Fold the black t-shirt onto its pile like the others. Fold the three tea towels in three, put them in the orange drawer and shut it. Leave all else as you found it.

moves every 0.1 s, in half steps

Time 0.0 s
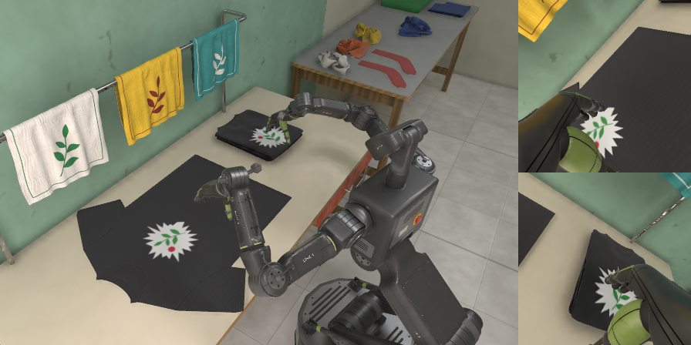C540 R533753619500600500431500572096t515488623i521606624m504606625r487607622l472604602e619732624 L481747501501600500570499428096t515512623i521394624m504394625r487393622l472396602e522743429

R503498500 L503498500
B497500500
B489500500
B478500500
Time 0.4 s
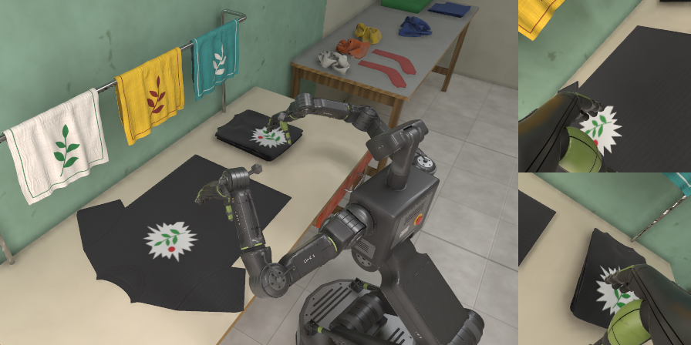C540 R534754618500600500431500572096t515488623i521606624m504606625r487607622l472604602e620732623 L482747499501600500570499428096t515512623i521394624m504394625r487393622l472396602e523743427

B467500500
B457500500
B449500500
B443500500
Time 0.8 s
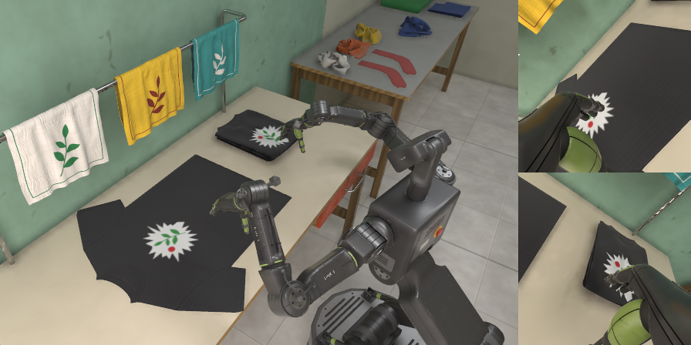C540 R549753603500600500431500572096t515488623i521606624m504606625r487607622l472604602e633732610 L497747484501600500570500428096t515512623i521394624m504394625r487393622l472396602e536744415

B439500501
L501498501 B435500501
B434500500
B434500500
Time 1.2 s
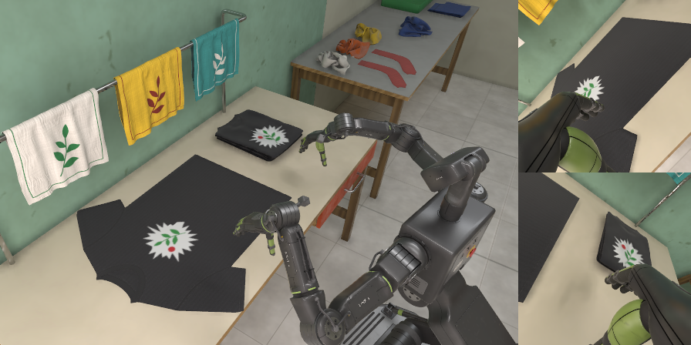C540 R569753582500600500431500572096t515488623i521606624m504606625r487607622l472604602e652732589 L517747463501600500570499428096t515512623i521394624m504394625r487393622l472396602e556743394

B438500500
B442500500
B449500500
B458500501
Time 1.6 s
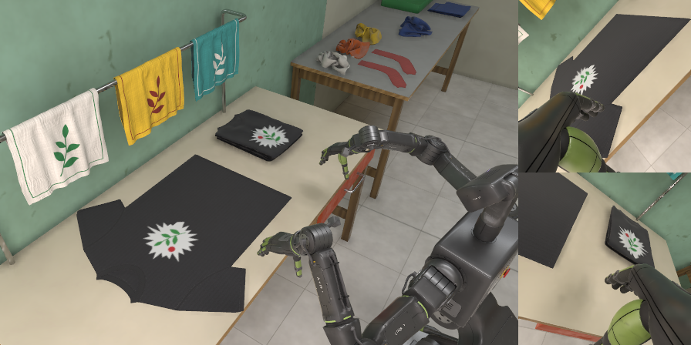C540 R586753564500600501431499572096t515488623i521606624m504606625r487607622l472604602e670732571 L534746445501600500570500428096t515512623i521394624m504394625r487393622l472396602e574743376

B466500500
B476500500
B487500500
hold
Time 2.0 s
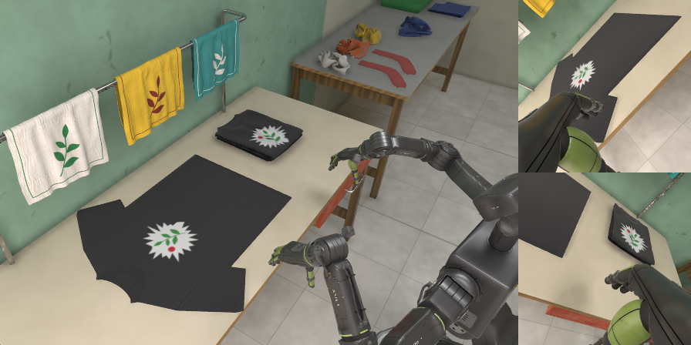C540 R592753558500600501431499572096t515488623i521606624m504606625r487607622l472604602e678732563 L541746439501600500570500428096t515512623i521394624m504394625r487393622l472396602e582743367

hold
hold
hold
hold
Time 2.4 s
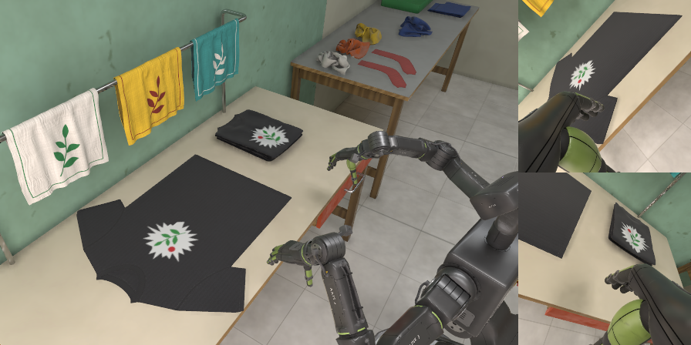C540 R591754558500600500431500572096t515488623i521606624m504606625r487607622l472604602e678732563 L540747440501600500570499428096t515512623i521394624m504394625r487393622l472396602e581743368

B500500500
R503498500 B503502501
B509507503
B516513506
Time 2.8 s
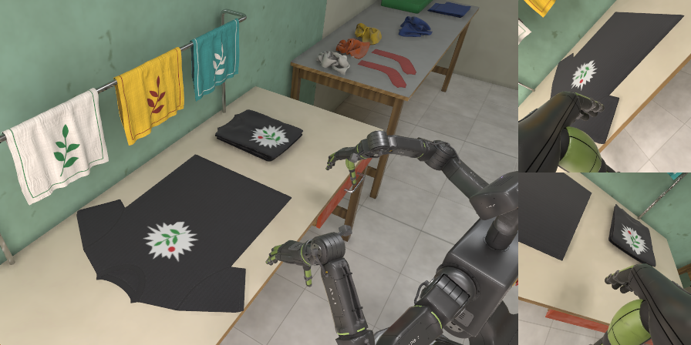C540 R589753558499600500430499572096t515488623i521606624m504606625r487607622l472604602e675732563 L538746439500600500570500429096t515512623i521394624m504394625r487393622l472396602e580743368

B523519508
B530524510
B535529512
B540533514
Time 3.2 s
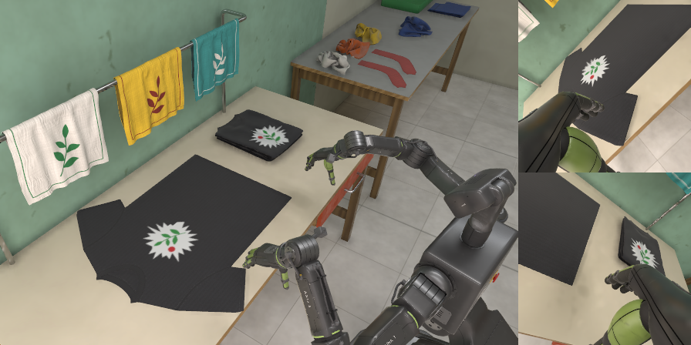C540 R567753557500600500428500569096t515488623i521606624m504606625r487607622l472604602e656732565 L520746436501600500573500431096t515512623i521394624m504394625r487393622l472396602e566743366

B544536516
B547538517
B549541518
B551542518
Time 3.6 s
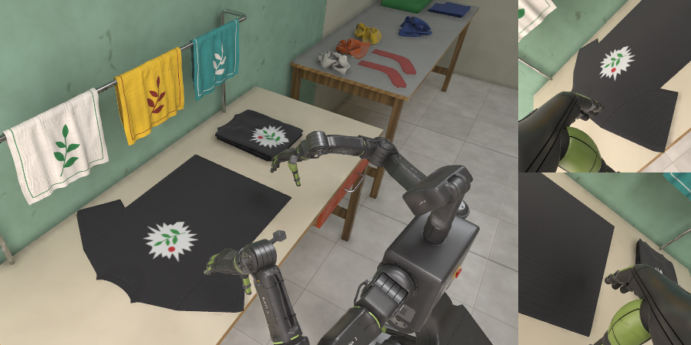C540 R534753553500600500424500565096t515488623i521606624m504606625r487607622l472604602e623732565 L493747430501600500576499435096t515512623i521394624m504394625r487393622l472396602e544743363

B552543519
B553543519
B552543519
B550542518
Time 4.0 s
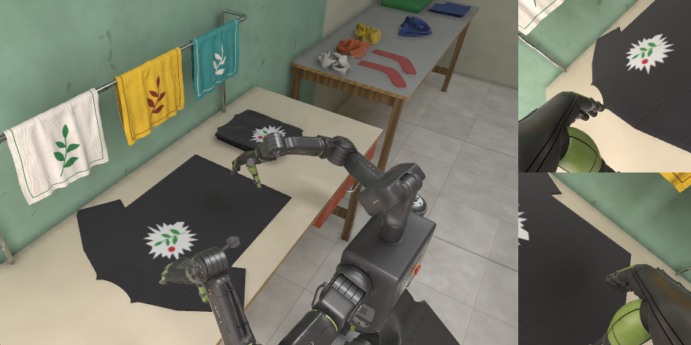C540 R498754547500600500421500561096t515488623i521606624m504606625r487607622l472604602e587732565 L465747422501600500580499440096t515512623i521394624m504394625r487393622l472396602e520743357

B548539517
B545536516
B540533514
B535529512
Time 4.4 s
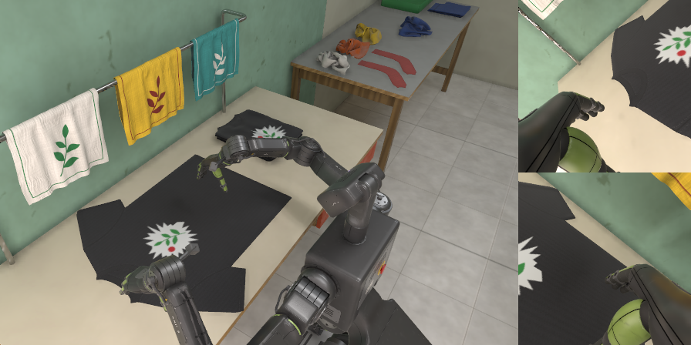C540 R469754540500600500418500557096t515488623i521606624m504606625r487607622l472604602e556732562 L442747414501600500583499444096t515512623i521394624m504394625r487393622l472396602e499743352

B530524511
B523519509
B517514506
B510508503
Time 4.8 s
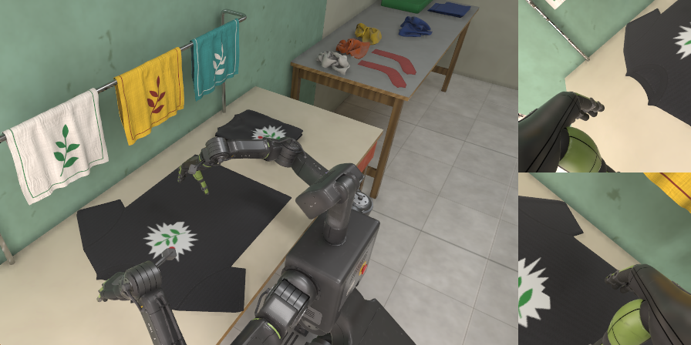C540 R455753536500600500417500555096t515488623i521606624m504606625r487607622l472604602e539732560 L431747409501600500584499446096t515512623i521394624m504394625r487393622l472396602e488743348

hold
hold
hold
hold
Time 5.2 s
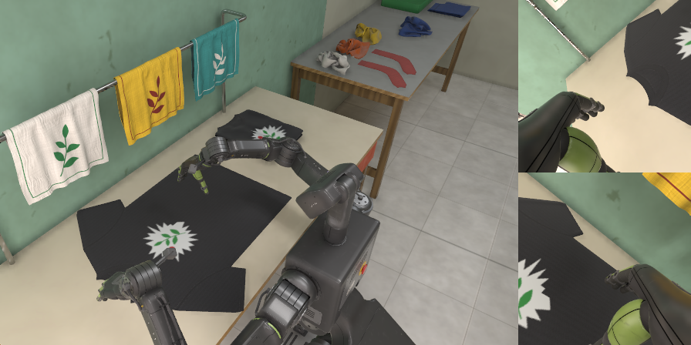C540 R455753536500600500416500555096t515488623i521606624m504606625r487607622l472604602e538732560 L431746409501600500584500446096t515512623i521394624m504394625r487393622l472396602e487743348

hold
hold
hold
hold
R503496500
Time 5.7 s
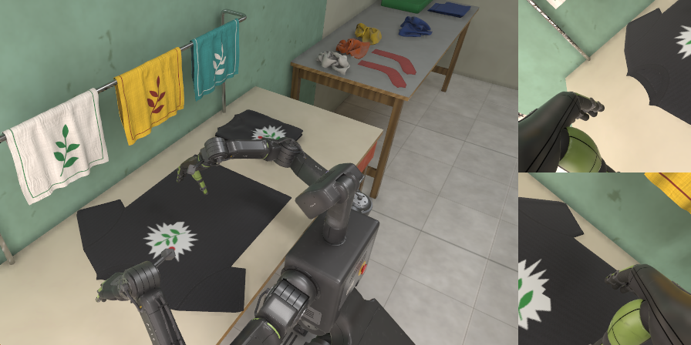C540 R455753536500600500416500555096t515488623i521606624m504606625r487607622l472604602e538732560 L431747409501600500584499446096t515512623i521394624m504394625r487393622l472396602e487743348

R503488500e499490499 L503488500e500492500
R503474500e499476499 L503474500e500478500
R503460500e499464499 L503460500e500464500
R503450500e497456497 L501450501e501450499
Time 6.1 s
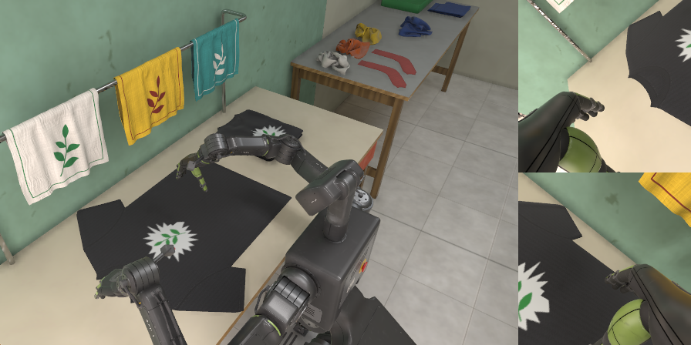C540 R455748536500600500416500555096t515488623i521606624m504606625r487607622l472604602e538727560 L431742409501600500584499446096t515512623i521394624m504394625r487393622l472396602e487738348

R503448500e497452497 L501446501e501448499
R503452500e499454499 L504450502e500456500
R503456500e499456499 L504456502e499460501
R503456500e499458499 L503454500e500460500
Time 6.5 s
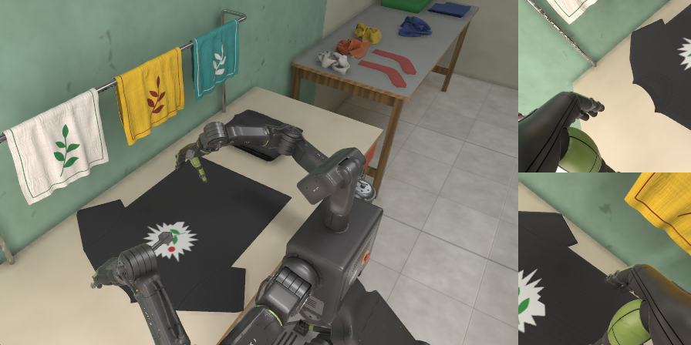C540 R455738536500600500416500555096t515488623i521606624m504606625r487607622l472604602e538717559 L430731409501600500584499446096t515512623i521394624m504394625r487393622l472396602e488727348

R504460502e499460499 L503460500e499464501
R504462502e499462499 L503462500e500466500
R501464501e499466499 L503464500e500468500
R501464501e499466499 L503462500e499468501
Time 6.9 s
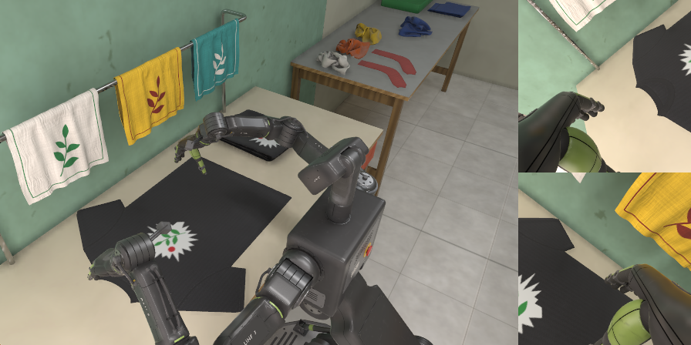C540 R455730536500600500416500555096t515488623i521606624m504606625r487607622l472604602e538709559 L430723409501600500584499446096t515512623i521394624m504394625r487393622l472396602e488719348

R503472500e499470501 L503470500e496478501
R503486500e499482501 Le496494501
R503494500
hold
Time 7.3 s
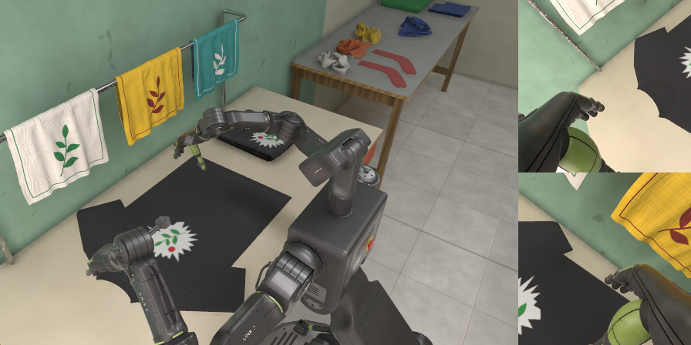C540 R454726536500600500416500555096t515488623i521606624m504606625r487607622l472604602e538704560 L430720409501600500584499446096t515512623i521394624m504394625r487393622l472396602e487716348

hold
L504494502
R506498503t500504501i500496501m500495500r500495500l500497502 Lt500496501i500504501m500505500r500505500l500503502
R517498509t500512501i500488501m500488500r500488500l500491505 L505500509t500489501i500512501m500512500r500512500l500509505
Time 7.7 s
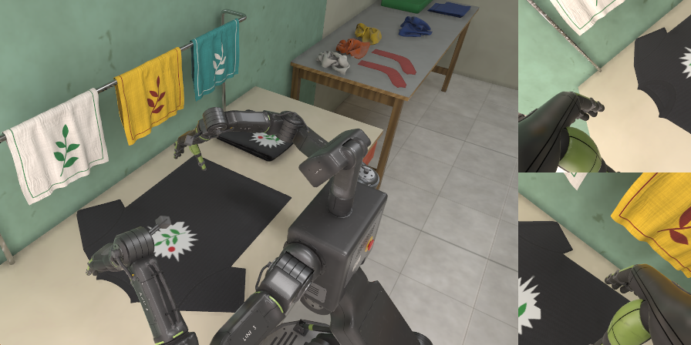C540 R455726536500600500416500555096t515489623i521605625m504605625r487606622l472604603e538704560 L431719409501600500584499446096t515511623i521395625m504395625r487394622l472396603e487716348

R533500518t500511501i500486501m500488500r500488500 L506504519i500514501m500512500r500512500
R554504529t500513500i500488500m500488500r500488500l501491504 L510508529t500487500i500512500m500512500r500512500l501509504
R570508539t500511500i500490500m500488500r500489500l501490503 L512514537t500488500i500510500m500512500r500512500l501510503
R577512543500498500500i500497500m500497500r500494500l501494502 L514518542t500491501i500503500m500503500r500507500l501506502
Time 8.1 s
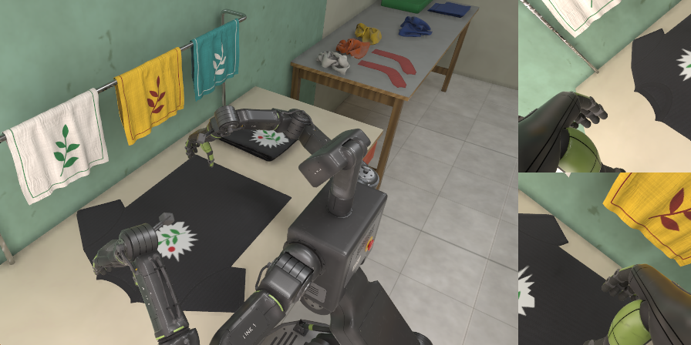C540 R465727542499600500416499555069t515504624i521588626m504589625r488590622l473592608e547707568 L432722415501600500584499446070t515496624i521412626m504411625r488410622l473408608e488713348

R576514542t500504500i500498500m500497500l500495501 L514522542t500496500i500502500m500503500l500505501
R575518540t500510500i500496500m500498500r500498500 L512526540t500490500i500504500m500502500r500502500
R573522539t501522497i500488499m500493499 L511530539t501478497i500512499m500507499
R572526540t500504500i500498500m500498500 L511532539501498501500t500497500i500502500m500502500
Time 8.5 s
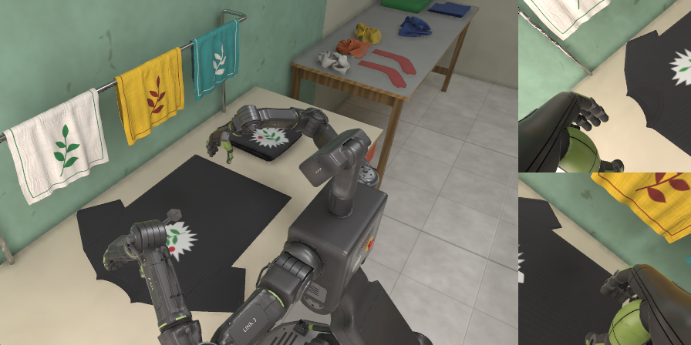C540 R481732551499600500416499554052t515517624i521582625m504585625r488586622l473587609e563711578 L434728424501600500584499446051t515483624i521418625m504415625r488415622l473413609e488708348

R570530539t500492500 L512534537t500508500
R569534537499498499500 L512538537
R569538537i500502500 L511542536i500498500
R565542536i500501500 L511548536i500499500
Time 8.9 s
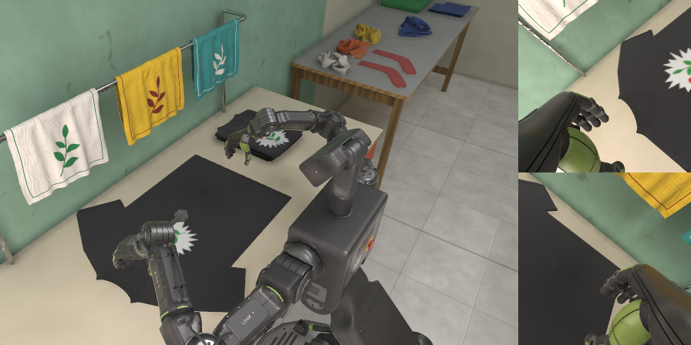C540 R496740560500600500416500554059t515510624i521583626m504585625r488585622l473587609e580716583 L436737432501600500584500446059t515490624i521417626m504415625r488415622l473413609e487703350

R564546534 L511552533
R559550532 L511556530
R555556531 L511560530
R553560528 L513566529
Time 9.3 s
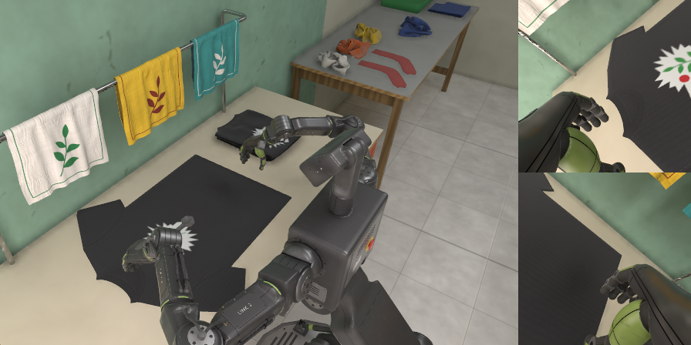C540 R509752567500600500416500554060t515509624i521584626m504585625r488585622l473587609e599721584 L438750439500600500585500447060t515491624i521416626m504415625r488415622l473413609e484698354

R548564526 L510568526
R543568523 L510574523
R536572519 L510578520
R528576515 L509578516
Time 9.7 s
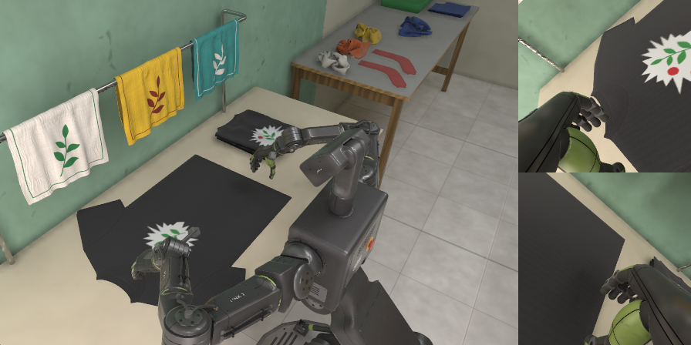C540 R518767572500600500416500554060t515509624i521584626m504585625r488585622l473587609e613724581 L440767444500600500585500447060t515491624i521416626m504415625r488415622l473413609e479695360

R521576511 L507576510
R514564506 L505566506
R508546503 L504546504
R504524502 L501524501
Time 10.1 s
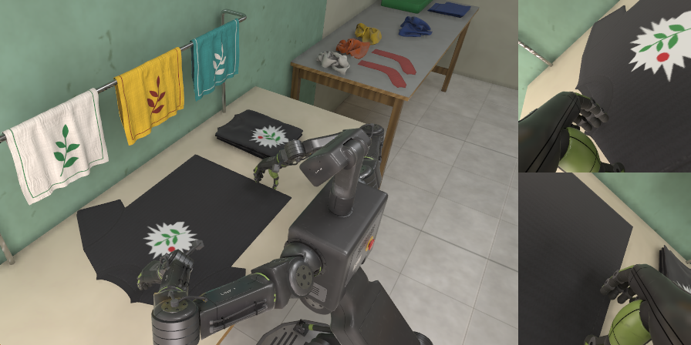C540 R521781574500600500416500554060t515509624i521584626m504585625r488585622l473587609e617727580 L441781446500600500585500447060t515491624i521416626m504415625r488415622l473413609e473698365

R501506499
L501498499
R501498499500498500500
hold
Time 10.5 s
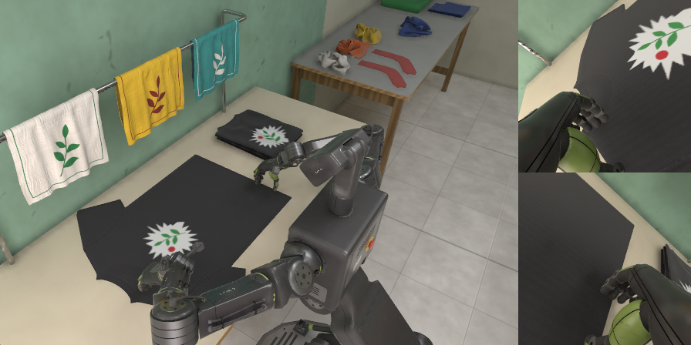C540 R521783574500600500415500553060t515509624i521584626m504585625r488585622l473587609e617727580 L441782446500600500585500447060t515491624i521416626m504415625r488415622l473413609e473698366

hold
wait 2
R500496500
L501496499
hold
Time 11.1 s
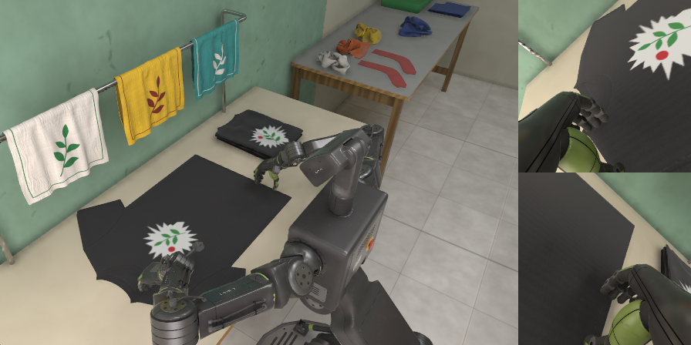C540 R521782574500600500415500553060t515509624i521584626m504585625r488585622l473587609e617727580 L442782446500600500585500447060t515491624i521416626m504415625r488415622l473413609e473698365

hold
hold
R500502500 L499502499
R500506500 L499508499
R500512500 L500512500
